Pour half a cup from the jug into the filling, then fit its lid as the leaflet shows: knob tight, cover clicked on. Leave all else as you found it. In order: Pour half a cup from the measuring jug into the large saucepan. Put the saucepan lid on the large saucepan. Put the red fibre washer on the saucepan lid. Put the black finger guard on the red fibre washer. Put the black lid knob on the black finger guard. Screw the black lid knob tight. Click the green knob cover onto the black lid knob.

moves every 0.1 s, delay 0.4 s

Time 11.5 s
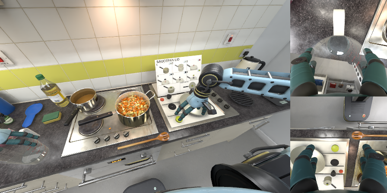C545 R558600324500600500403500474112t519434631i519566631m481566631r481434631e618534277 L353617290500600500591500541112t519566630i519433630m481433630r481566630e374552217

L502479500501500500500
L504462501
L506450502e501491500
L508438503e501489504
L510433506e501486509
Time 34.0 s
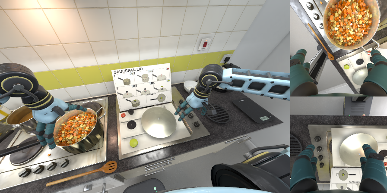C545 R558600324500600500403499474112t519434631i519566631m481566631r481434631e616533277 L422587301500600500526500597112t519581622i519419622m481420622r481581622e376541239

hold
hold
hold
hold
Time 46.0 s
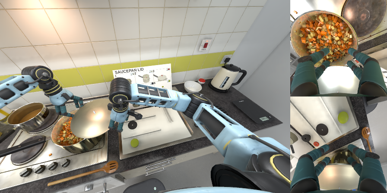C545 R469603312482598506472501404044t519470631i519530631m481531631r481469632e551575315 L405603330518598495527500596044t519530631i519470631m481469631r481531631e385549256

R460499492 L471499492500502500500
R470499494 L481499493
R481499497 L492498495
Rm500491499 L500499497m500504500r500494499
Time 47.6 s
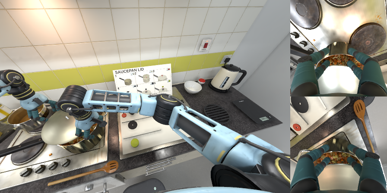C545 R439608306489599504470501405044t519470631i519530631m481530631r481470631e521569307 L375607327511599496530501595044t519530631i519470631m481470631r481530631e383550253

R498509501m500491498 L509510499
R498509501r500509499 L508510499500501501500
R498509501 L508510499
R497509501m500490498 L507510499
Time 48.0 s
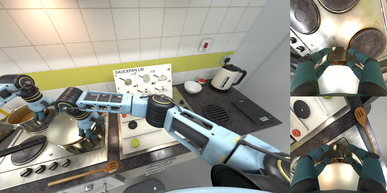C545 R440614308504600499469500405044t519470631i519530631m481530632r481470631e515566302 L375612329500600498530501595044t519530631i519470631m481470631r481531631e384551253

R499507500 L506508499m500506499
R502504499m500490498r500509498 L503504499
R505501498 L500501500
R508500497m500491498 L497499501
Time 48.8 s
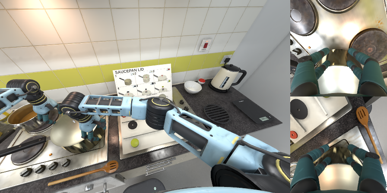C545 R440619308504600499469500405044t519470631i519530631m481527631r481473631e514567302 L375617329499600498531502595044t519530631i519470631m481471631r481529631e384553254

R503467498m500507501r500493501e498476505 L500466499m500496501
R499459500m500505501e494467503 L503458498r500504501
R497458501e491465500 L507457497m500498500r500502500
R495464501m500502500e489466497 L509464497
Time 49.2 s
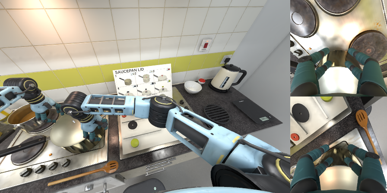C545 R443617307504600499468500405044t519470631i519530631m481523630r481476630e517568303 L373615330500600498531502595044t519530631i519470631m481474630r481525630e384553255

R495475501e491473496 L509475497
R497486500 L506486498e502492503
hold
hold
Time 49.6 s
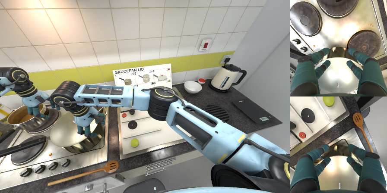C545 R442605308505600499468501405044t519470631i519530631m481529631r481471631e516559305 L374603330499600499531501595044t519530631i519470631m481471631r481530631e384549254

hold
hold
L502499498
hold
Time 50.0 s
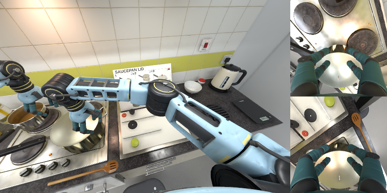C545 R440600308505600499468500405044t519470631i519530631m481530631r481471631e515552304 L375598330499600499531502595044t519530631i519470631m481470631r481530631e384546254

hold
R504500499
hold
hold
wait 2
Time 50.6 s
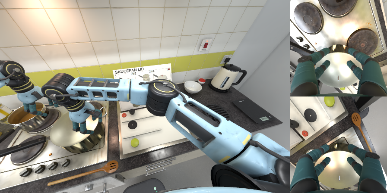C545 R440600308505600499468500405044t519470631i519530631m481530631r481471631e515552304 L375598329499600499531502595044t519530631i519470631m481470631r481530631e384545254

hold
B500505500
B500514500
R500499499 B501525500
B501534501
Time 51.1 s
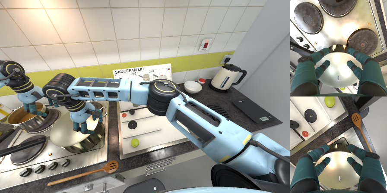C545 R441600308504600499468500405044t519470631i519530631m481530631r481471631e515552305 L375598329499600498531502595044t519530631i519470631m481470631r481530631e384545254

B501543501
B501549501
B501553500
B501554500
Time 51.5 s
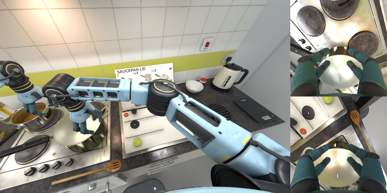C545 R440600308504600499468500405044t519470631i519530631m481530631r481471631e515552305 L374597329499600498531502595044t519530631i519470631m481470631r481530631e384546254

B501554501
B501550501
B501544501
B501537500
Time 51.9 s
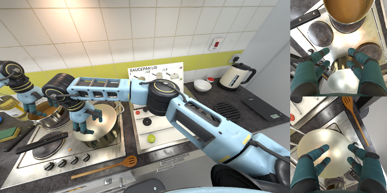C545 R441600308505600499468500405044t519470631i519530631m481530631r481471631e518552305 L375598329500600498531502595044t519530631i519470631m481470631r481530631e387546254

B501528500
B501517500
hold
hold
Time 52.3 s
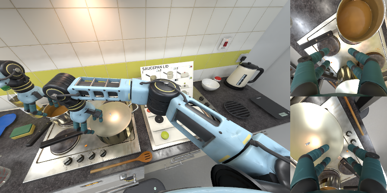C545 R442600308505600499468501405044t519470631i519530631m481530631r481471631e519552306 L376598330500600499531501595044t519530631i519470631m481470631r481530631e387545254

hold
hold
hold
hold
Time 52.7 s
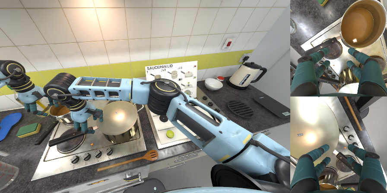C545 R442600308505600499468500405044t519470631i519530631m481530631r481471631e517552306 L376598330500600499531502595044t519530631i519470631m481470631r481530631e385545254

hold
hold
hold
hold
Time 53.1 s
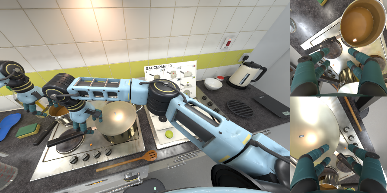C545 R441600308505600499468500405044t519470631i519530631m481530631r481471631e515552305 L375598329499600498531502595044t519530631i519470631m481470631r481530631e384545254

hold
hold
R510493505500503500500t500499500i500501500m500501500r500498500 L509499498500498497500
R521488513500508500500 L519499498500495495500
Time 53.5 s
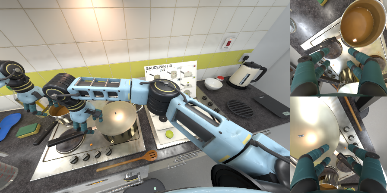C545 R441600308504600499468500405044t519470631i519530631m481530631r481471631e515552305 L375598329499600498531502595044t519530631i519470631m481470631r481530631e384545254

R539489526501515501500 L529500497500493492500
R555495538501521501500 L534500497500491490500
R566500546501525501500 L538500497500490488500
R572503550500528501500 L540500496500490487500
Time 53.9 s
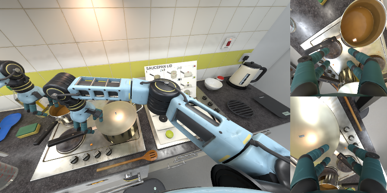C545 R442599309505600499467500406044t519470631i519530631m481530631r481470631e516552305 L376598329501600499530501595044t519530631i519470631m481470631r481530631e384546254

R573504551500529501500 L542501496500489487500
R574504551500529500500 L542501495500489486500
R574504552501529500500 L542501495499489486500
R574505552501529500500 L543501495499489486500
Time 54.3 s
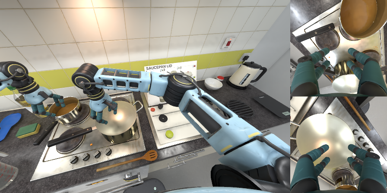C545 R458597321503600499447501415045t519469631i519530631m481531631r481469631e530552314 L387598329512599499520498598044t519530631i519470631m481470631r481530631e383547252

R573511551501529500500 L543501495499489486500
R571520549501527500500 L543501496500488486500
R564536544501523500500 L543501496500488486500
R556551538501519500500 L542501496500489486500
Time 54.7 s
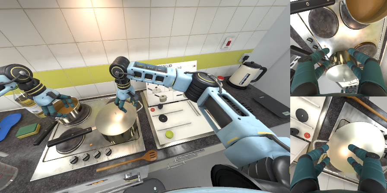C545 R481599338501600499423500437045t519469631i519530631m481531631r481469631e552554319 L400599327526597501508497600044t519530631i519470631m481470631r481530631e382548250

R544564529501514500500 L542502495500489486500
R534568522501510500500 L542503496500489486500
R524559515501506500500 L540507497500490488500e499505498
R516544510501504500500 L537511498500492490500
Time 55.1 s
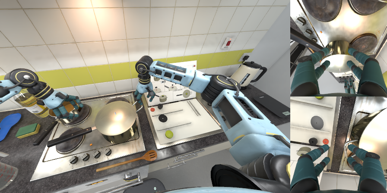C545 R503606354500600500408500462045t519469631i519530631m481531631r481469631e569556318 L414599327539592505494497600044t519530631i519470631m481470631r481530631e380551248

R509526505 L533516499500494492500
L529518500500496494500
L523518501
R501501499 L517516501
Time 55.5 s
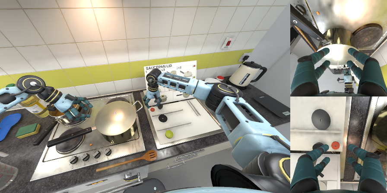C545 R514626361500600499404500473045t519469631i519530631m481531631r481469631e575564316 L427601326551586510482499598044t519530631i519470631m481470631r481530631e379553246

hold
L506505500
L502501499
hold
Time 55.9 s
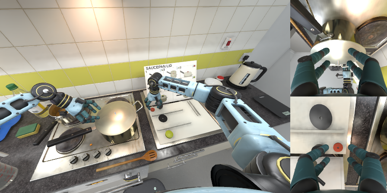C545 R515631362500600500403500474045t519469631i519530631m481531631r481469631e575567315 L436606326555582512478500598044t519530631i519470631m481470631r481530631e380555247

hold
hold
hold
R500499499
R499499499 L502500499
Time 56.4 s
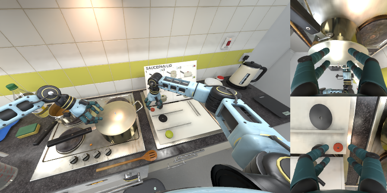C545 R515631362500600500403500474045t519469631i519530631m481531631r481469631e575567315 L438608327556582513478500597044t519530631i519470631m481470631r481530631e380556248

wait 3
L501499499
hold
hold
R501509501t500505500i500495500m500495500r500505500
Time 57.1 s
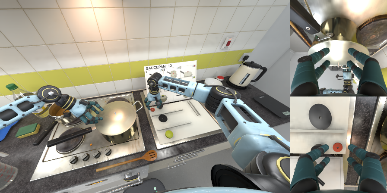C545 R515631362500600500403500474045t519469631i519530631m481531631r481469631e575567315 L438608327556582513478500597044t519530631i519470631m481470631r481530631e380556248

R502518502
R502524502499500500500t500505500i500495500m500495500r500505500
R502522502t500505500i500495500m500495500r500505500
R501519500t500505500i500494500m500495500r500505500
R501515499t500505500i500495500m500495500r500505500
R501510499t500505500i500495500m500495500r500505500
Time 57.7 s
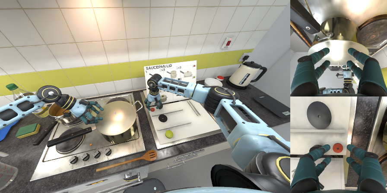C545 R515634363500600500403500474037t519473631i519527631m481527631r481472631e574568315 L438608327556582513478500597044t519530631i519470631m481470631r481530631e380556248

Rt500505500i500495500m500495500r500505500
Rt500505500i500495500m500495500r500505500
Rt500505500i500495500m500495500r500505500
Rt500505500i500495500m500495500r500505500
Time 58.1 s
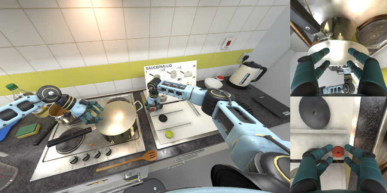C545 R515641363500600499403500474026t519479631i519521631m481522631r481478631e573570315 L438608327556582513478500597044t519530631i519470631m481470631r481530631e380556248

Rt500505500i500495500m500495500r500505500
Rt500505500i500495500m500495500r500505500
Rt500505500i500495500m500500501r500505500
Rt500505500i500494500m500501500r500505500
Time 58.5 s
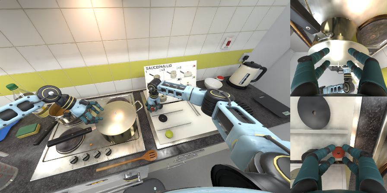C545 R515641364500600499403500474014t519485631i519516631m481516631r481483631e572571315 L438608327556582513478500597044t519530631i519470631m481470631r481530631e380556248

Rt500506500i500500499r500499500
Rt500503499i500495498m500495498r500504498
Rt500504497i500490496m500489496r500509496
hold
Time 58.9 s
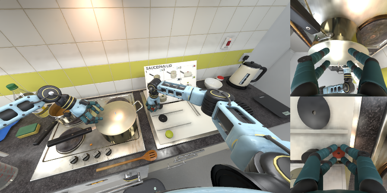C545 R515641364500600499403500474005t519490631i519511632m481513631r481488631e572571315 L438608327556582513478500597044t519530631i519470631m481470631r481530631e381556248

Rt500505498i500490497m500489497r500509497
Rt500505498i500490496m500490497r500510497
Rt500506498i500489495m500489496r500511496
Rt499507497i500488494m500488495r500513495
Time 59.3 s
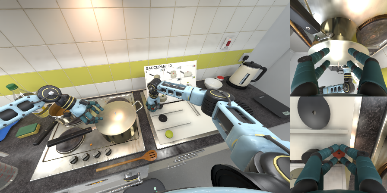C545 R515641364500600499403500474000t519494630i519508630m481511630r481491630e572571315 L438608327556582513478500597044t519530631i519470631m481470631r481530631e381556248

Ri500487494m500487494r500514494
Rt499508496i500486493m500485493r500515493
Ri500485493
R501497499
R501489499
R500480499
R499473498t499505498i500490495m500490496r500511495
R496465495
R492455493
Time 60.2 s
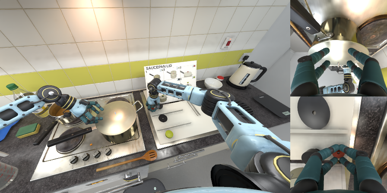C545 R515641364500600499403500474000t519495630i519507631m481509630r481490631e573571315 L438608327556582513478500597044t519530631i519470631m481470631r481530631e381556248

R487443491t499506497i500489495m500489495r500512495
R482433489500501499500t499507496i500488494m500488494r500513494
R474430484t499508496i500486493m500486493r500515493
R465432479
